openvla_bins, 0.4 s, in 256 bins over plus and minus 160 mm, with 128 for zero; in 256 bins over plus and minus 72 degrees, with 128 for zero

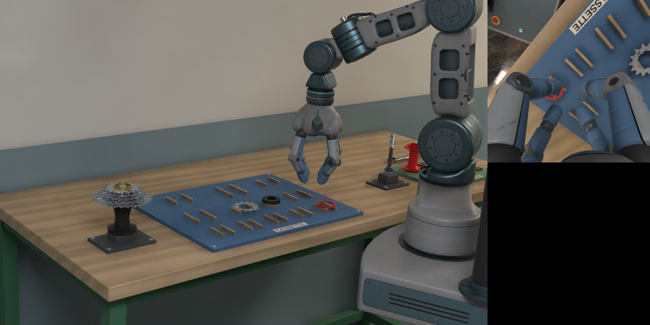R 154 24 1790, -6 96 28, -62 -25 75, 34, tips 0 -26 157, 26 0 157, 0 27 157, -27 0 157. Base. Camera 605, 5 -96 -28

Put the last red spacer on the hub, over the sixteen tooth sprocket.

151 145 146 129 127 128 55 128 128 128 128 128 128 128 128 128 128 128 128 128 128 128
